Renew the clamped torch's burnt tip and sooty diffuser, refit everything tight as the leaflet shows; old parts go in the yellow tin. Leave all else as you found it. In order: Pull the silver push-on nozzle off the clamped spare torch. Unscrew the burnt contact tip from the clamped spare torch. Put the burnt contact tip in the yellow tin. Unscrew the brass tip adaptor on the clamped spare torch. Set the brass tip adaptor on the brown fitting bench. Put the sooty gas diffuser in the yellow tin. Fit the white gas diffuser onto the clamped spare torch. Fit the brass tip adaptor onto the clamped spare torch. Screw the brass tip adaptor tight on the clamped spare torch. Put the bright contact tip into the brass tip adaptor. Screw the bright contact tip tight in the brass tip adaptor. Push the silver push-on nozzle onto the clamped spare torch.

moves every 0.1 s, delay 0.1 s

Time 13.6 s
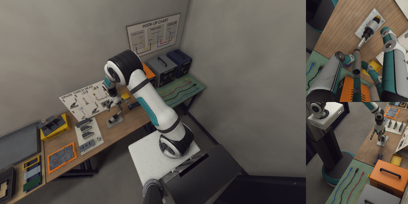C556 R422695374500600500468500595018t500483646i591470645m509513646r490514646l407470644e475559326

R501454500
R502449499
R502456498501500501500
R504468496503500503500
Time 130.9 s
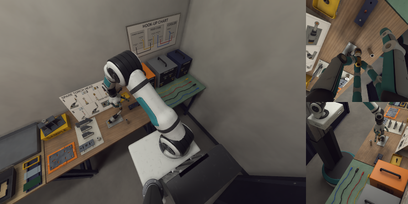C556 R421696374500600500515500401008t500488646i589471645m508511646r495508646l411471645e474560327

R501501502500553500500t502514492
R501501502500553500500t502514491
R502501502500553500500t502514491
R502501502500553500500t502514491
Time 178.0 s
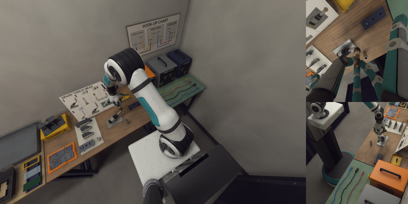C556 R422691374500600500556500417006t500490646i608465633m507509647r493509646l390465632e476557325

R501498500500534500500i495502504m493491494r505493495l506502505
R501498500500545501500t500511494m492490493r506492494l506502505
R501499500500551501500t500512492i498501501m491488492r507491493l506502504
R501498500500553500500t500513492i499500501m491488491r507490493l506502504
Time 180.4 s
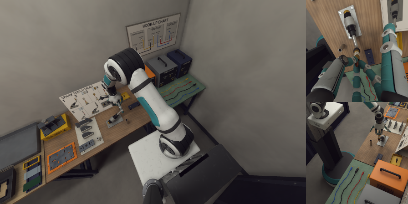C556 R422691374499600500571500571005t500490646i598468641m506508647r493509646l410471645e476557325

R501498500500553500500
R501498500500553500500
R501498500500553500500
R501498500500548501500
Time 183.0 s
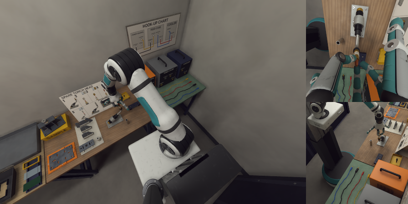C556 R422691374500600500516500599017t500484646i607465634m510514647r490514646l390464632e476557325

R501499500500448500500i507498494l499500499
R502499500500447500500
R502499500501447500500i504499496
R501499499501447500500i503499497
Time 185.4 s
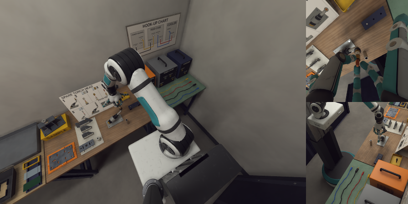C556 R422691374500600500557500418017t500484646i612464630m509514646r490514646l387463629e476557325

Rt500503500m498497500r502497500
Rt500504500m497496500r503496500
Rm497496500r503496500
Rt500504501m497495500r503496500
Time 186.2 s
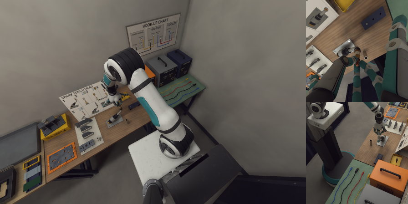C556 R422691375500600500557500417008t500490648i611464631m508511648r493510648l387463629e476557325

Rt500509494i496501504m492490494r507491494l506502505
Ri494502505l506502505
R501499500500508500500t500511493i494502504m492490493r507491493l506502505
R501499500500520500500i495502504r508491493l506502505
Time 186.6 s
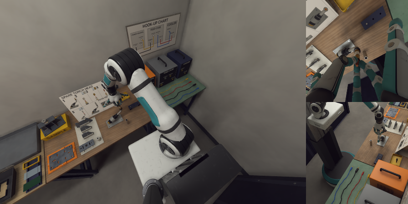C556 R422691375500600500555500417005t500490646i605466636m507509647r493509647l393465634e476557325

R501499500500534501500t500512492i494502504m492489492r508490492l506502504
R501499500500545501500t500512492i494502504m491489491l506502504
R501499500500551500500i497501502r507489493l506502504
R501499500500553500500i496501502l507502504
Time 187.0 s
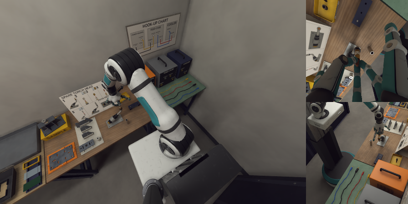C556 R422691375500600500494500400005t500490646i598468641m507508647r494509646l401468640e476557325

R501498500500553500500m490490492l507502504
R501498500500553500500l507502504
R501499500500553500500i497501502l506502503
R501499500500553500500i496501502
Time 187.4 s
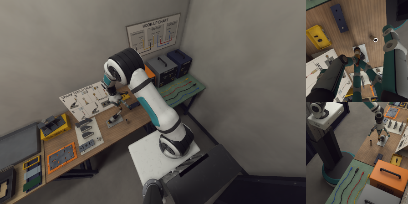C556 R422691374500600500431500427005t500490646i595469643m507508647r494509646l408470644e476557325

R501498500500553501500
R501499500500553501500
R501499500500553500500
R501498500499553500500t500513492i499501500
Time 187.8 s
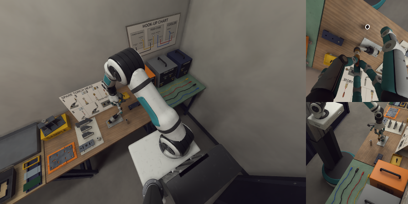C556 R422691375499600501400499498005t500490646i591470645m507508647r494508646l411471645e476557325

R501499500500553500500
R501499500500553500500
R501498500500553501500
R501499500500553501500
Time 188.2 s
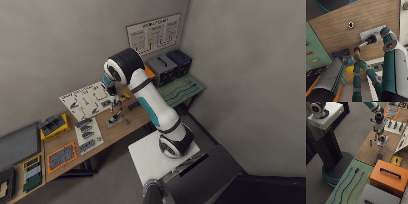C556 R422691374500600500436500577004t500490646i590471645m507508646r494508646l411471645e476557325

R501499500500553500500
R500499500500553500500
R500499500500553501500
R501499500500553501500
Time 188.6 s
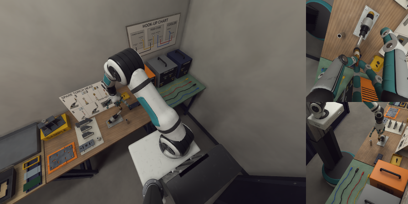C556 R422691374500600500509500600004t500490646i590471645m506508646r493508646l411471645e476557325

R501499500500553501500
R501499500500553500500i499500500m492491493
R501498500500553500500
R501499500500553501500
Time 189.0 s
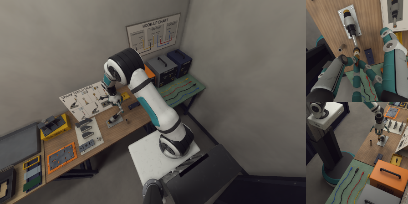C556 R422691374500600500571500570004t500490646i589471645m506508646r493508647l411471645e476557325

R501499500500553501500
R501499500500553500500
R501499500500553500500
R501499500500548501500
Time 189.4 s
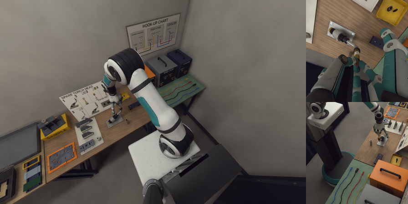C556 R422691375500600500600500499005t500490646i589471645m506508646r493508647l411471645e476557325

R501499500500538501500
R501499500500526500500
R501499500500512500500
hold
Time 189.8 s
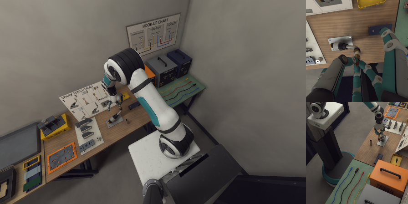C556 R422691374500600500587500451005t500490646i589471645m506509647r494509647l411471645e476557325

hold
Rt500507496m495494496r505494496
Rt500501500m500499500r500499500
Rt500499500m500501500r500501500
R501499500500497500500m500501500
R501499500500487500500t500499499r500500499
R501499499500475500500m501500499r500500499
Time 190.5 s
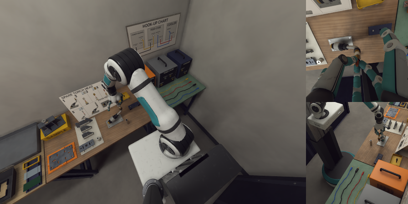C556 R422691375500600500589500454009t500489646i589471645m507511647r493511647l411471645e476557325

R502499499500462500500t500496500i503499499m503503499r498503499l497499499
R502499499500452500500m503503499r497504499
R502499499500448500500r498503500
R502499499500448500500i510497494m501501500l490497494
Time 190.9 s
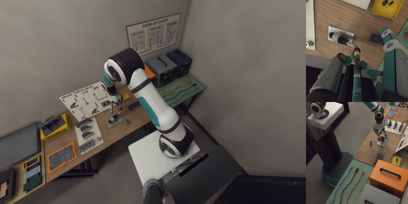C556 R422691374500600500600500502014t500486646i591471644m509512646r491512646l409470644e476557325

R502499500500448501500t500499500i513496492l487496492
R502499500500449501500i513496492l487496491
R502499500501449500500i510497493l488496491
R502499500501449500500t500499501i508497493r501499500l491497493
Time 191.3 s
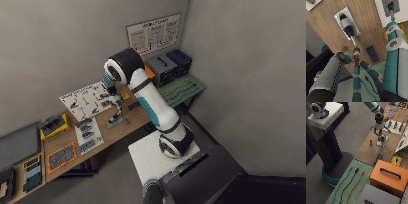C556 R422691374499600500563500578017t500484646i604466636m510513646r490514647l396466636e476557325

R501499500500449500500i507497494l494498495
R501499500500449500500i505498496
R502499500500448500500l499500499
R502499500500448500500
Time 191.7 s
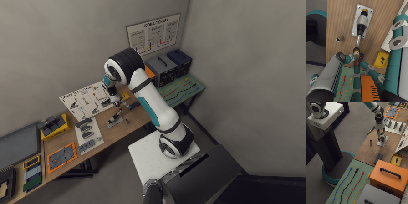C556 R422691375499600500501500600017t500483647i612463630m510513646r490513647l388464630e476557325

R501499500500449500500
R501499500501449500500l498499498
R501499500501449500500
R501499499500456500500
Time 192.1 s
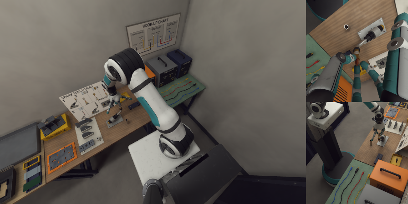C556 R422691375499600500431499572017t500483647i613463629m510513646r491513647l389464631e476557325

R501499499500465500500l499500499
R501499500500479500500
R502498500500492500500
hold
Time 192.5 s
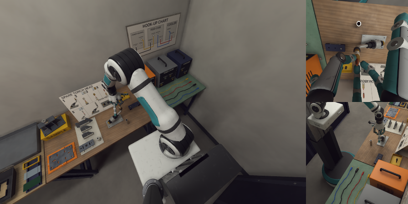C556 R422691375500600500404500527017t500483647i613463629m510513646r491513647l388464630e476557325

Rl498499498
Rt500501500r500499500l498499498
Rt500505500m498497500r502497500
Rt500506500m497497500r503496500
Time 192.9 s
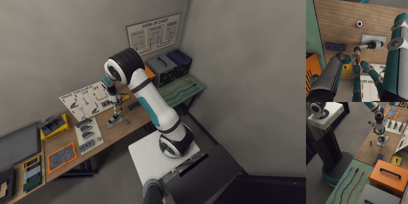C556 R422691375500600500404500527016t500484647i613463629m510513646r491513647l387463629e476557325

Rt500506500m497497500r503496500
Rt500502500m497496500r503496500
Rt500500499m497496500r503495500
Rm499499500r504494501
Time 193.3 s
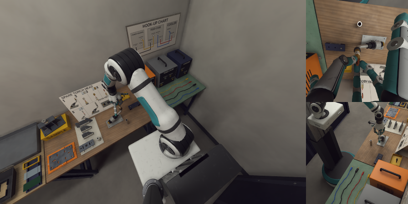C556 R422691375500600500404500527007t500488648i613463629m507510647r494508648l387463629e476557325

Rt500504498m498498499r505494501
Rt500516491i498501502m493490492r508491491l502501502
Rt500524485i495502505m488484487r512485483l506502505
Ri493502506r512484482l507502506
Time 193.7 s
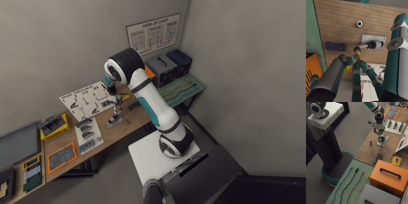C556 R422691375500600500404500527003t500490646i611464631m506509646r495506648l389464631e476557325

R501498499500508500500t500521486i493502506m490485488r512485485l506502505
R501498499500520500500t500520487i494502505l506502505
R501498499500533500500t500521486i494502505m490484488l506502505
R501498499500544500500t500523484m488482486r514483484l506502504
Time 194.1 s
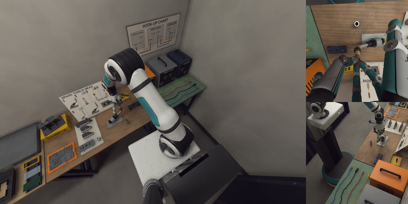C556 R422691375500600500411500545003t500490646i604466637m506509646r494506647l396466637e476557325

R500498499500551501500t500526480m487479483r516481481l505502503
R500498499500553501500t500527479m486478482r517480480l503501502
R500498499500552500500l505502503
R500498499500552500500l505502503
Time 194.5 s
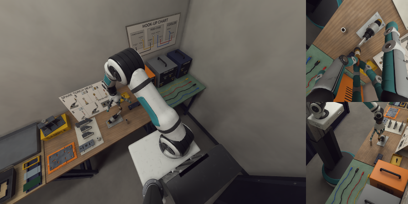C556 R422691374500600500474500597003t500491646i601467639m506509646r494506646l402468641e476557325

R499498500500553501500
R499498500500553501500i499500501m487478482l503501501
R499498500500551501500t500527480l503500501
R498498500500543501500m484479482l503501501
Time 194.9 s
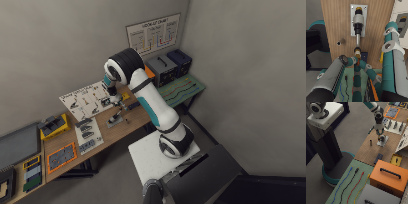C556 R423692374500600500548500587003t500491646i600467640m509508646r497507646l408470644e476557325

R498498501501535500500r514479481l503501502
R498498501501530500500
R498498502500529501500t500526481m479481481r512478481
R498498502500528501500
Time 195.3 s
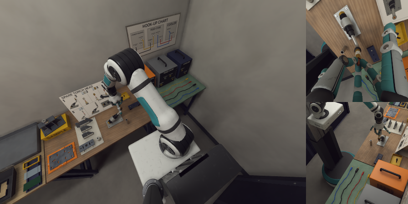C556 R422691374500600500580500560004t500492646i598468641m512506647r499508646l410471645e476557325

R498498503501528501500t501525481m476482479r510476481l500500499
R498498503501527501500
R498498504500524501500t501525481m474483479r507476482
R499498504500515501500t501525481l501500500
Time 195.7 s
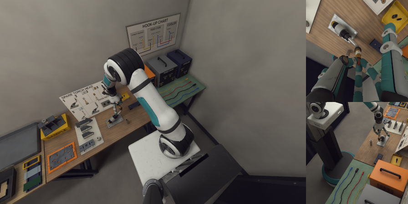C556 R422691374500600500597500524005t500492646i598468641m513506647r501509645l411471645e476557325

R499498503500506501500t502525481m474484479r507475481
R500498503t502525481m474484479r507474481l500500501
Rt502524481m473485479r506473481
R501499500500500500500t503525481
Rt503525481m472485479l501500500
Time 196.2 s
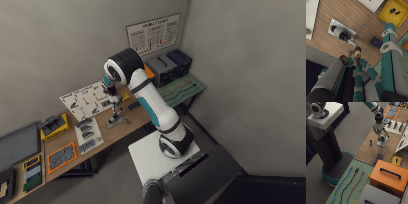C556 R422691374500600500599500516004t500492646i598468641m512506646r500509646l410471645e476557325

Rt503524481r506473481l500500499
Rt503524481m471486479
R502499499t504524482r505473481
Rt504524482
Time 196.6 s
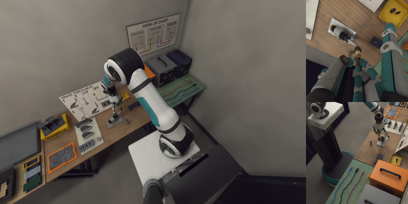C556 R422692373500600500599500516004t500492646i598468641m511506646r500509646l411471645e476557325

Rt504524482m470487479r505473481l500500501
Rt504524482
Rt505524482m469487478
R501499501t502513492m486489490r505487492l501500500
R500498502500501500500t500501500i501500500m500499500r501500500l500500499
R500498503501502501500t500499500m500501500r500501500
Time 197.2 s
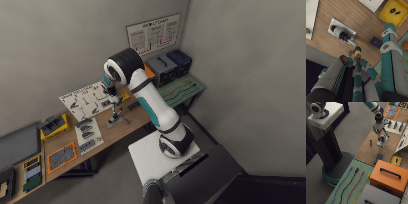C556 R422691373500600500599500516004t500491646i598468641m512505646r498508646l411471645e476557325

R500499503501501501500
Rt500500499m500501499r500499499
Rt500500499i499500501r500499499
R501492500t500496499i500500501m503504500r498503498l498499499
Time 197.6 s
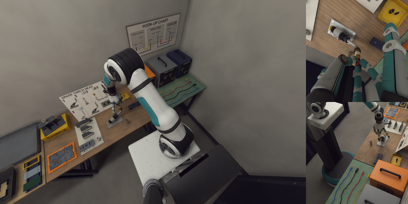C556 R422691374500600500599500515009t500489646i599468641m512507646r496511647l410471644e476557325

R501481500501499502500t500490499i507498495m502508500r493507498l490497495
R505478493505494505500t500487500i510497492m503511501r489510498l483494490
R513487483510488509500t500488501i508498494m504512501r489510500l484495490
R518503474512479510500t500489501m505512500r491509501l488496491
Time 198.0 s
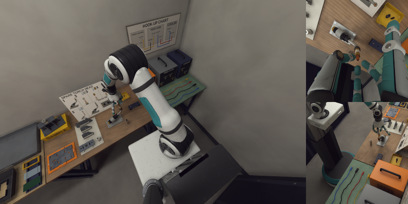C556 R423685372494600505598504521027t500478646i604466637m515515646r489518645l398467638e480552321

R521519469513469507500t500490501i504499497m506511500r493508502l492498494
R519530470511462502500i504498496m504508500
R516535475506460495500t500496500i504498496m502504500l497499497
R513538481502460490500r499502500
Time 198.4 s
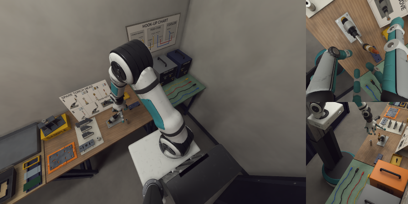C556 R431696360483597515571502570051t500466647i607465634m520528646r480527647l389464631e482547317

R510540485500459488500
R507542488498460488500l497499497
R506545491496463489500
R504541495495469491500i504499496
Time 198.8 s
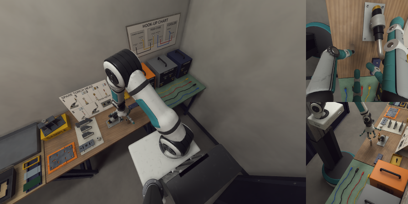C556 R434712354493600507526496596053t500466647i608465634m520528646r480528647l389464631e474556322

R503531497496479494500
R502518499498488497500i503499498
R502507499
Ri504499496
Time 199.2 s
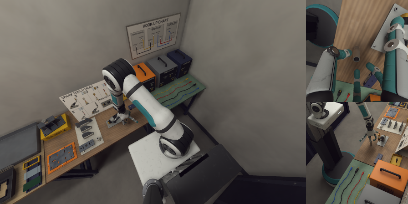C556 R435725353500600501498499600053t500466647i609464633m520528646r480528647l389464631e467568327

Ri504499496
Ri503499497
hold
R501499500
hold
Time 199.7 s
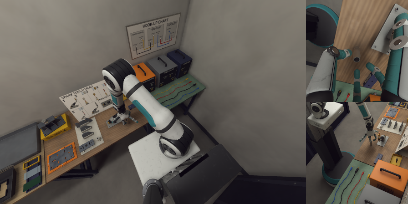C556 R435725353500600501499499600053t500466647i613463629m520528646r480528647l389464631e467568327

hold
R501508501t500504500m498498500r502497500l499500498
R502517501t500505500m497497500r503496500
R502521501t500505500m497497500
R501521500t500505500m497496500r503496500l497499497
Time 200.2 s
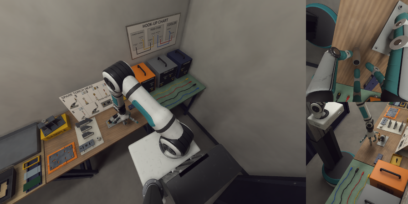C556 R435730354500600501499499600046t500470647i613463629m519526646r482525647l391465632e465571329

R501517500t500505500m498496500r503496500
R501512499t500505500m498496500r503496500
R502506500t500505500m497496500r503496500
Rt500505500m497496500r503496500
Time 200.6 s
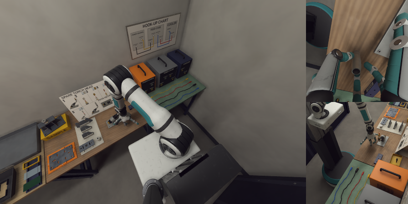C556 R435737353500600501499499600035t500476647i613463629m516522646r485521647l390465632e463578331

Rt500505500m497496500r503496500
R501499499t500505500m497496500r503496500
Rt500505500m497496500r503495500
Rt500501500m497496500r503495500
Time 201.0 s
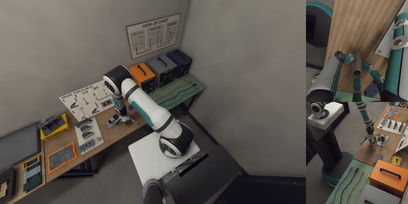C556 R435737354500600501499499600024t500482647i613463629m512517647r488517647l390465632e463578331

Rm497496500r500499499
Rt500503498m499499499r502498498
Rt500514493i497501503m495494495r507491494l499499499
Rt500523487i495502505m491487490r512485490l502500501
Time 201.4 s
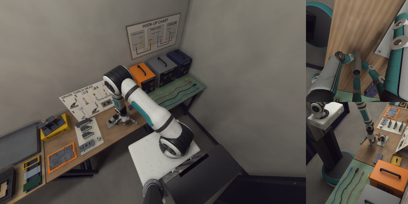C556 R435737354500600501499499600022t500481647i613463629m511515647r488516647l390464632e463578331

Rt500520488i494502505m490487491r511484490l505501504
Ri494502505l506502505
Rt500518489i494502505l504502504
Ri494502505l503501502
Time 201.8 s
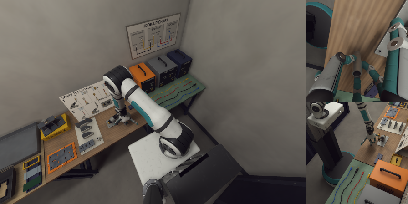C556 R435737354500600501499499600019t500484646i606466635m511514646r489516647l397466638e463578331

R501496500i494502504
R501483500i494502504l503501502
R501468499501500502500i495502503l504501503
R501452499503501504500i494502503
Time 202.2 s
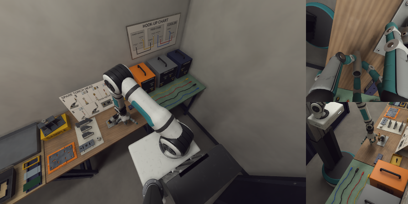C556 R435730353498600501499499600019t500484646i598468641m511514646r489516647l401468640e465572329

R501442499505501506500t500520488m488486490r512482488l502501501
R500438500506501508500t500522486i495501503m487484488r514480486l498500499
R499438502506501509500t500525483i495502502m486483486r515478484
R496439507507501509500
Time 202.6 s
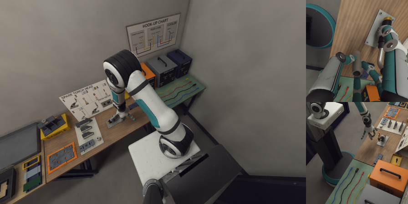C556 R434705354487599510501490600019t500484646i592470644m511514646r489515647l403469642e478552319

R492441512506502508500m486483487
R488445520
R485450527499501498500
R481460533494501491500
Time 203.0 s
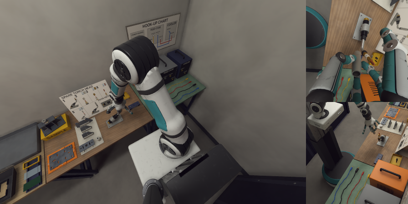C556 R429683361481597515504485599019t500484646i589471645m510514645r489515647l401468641e487542312

R480470536489501487500
R485484529489501488500
R492498518493500491500
R498510507497500495500
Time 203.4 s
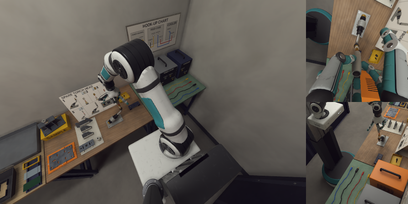C556 R423673373497600502504498600019t500484646i589471645m510514646r489515647l401468641e485546317

R501517501499500499500
R502514499
hold
Rt500524484m485484487
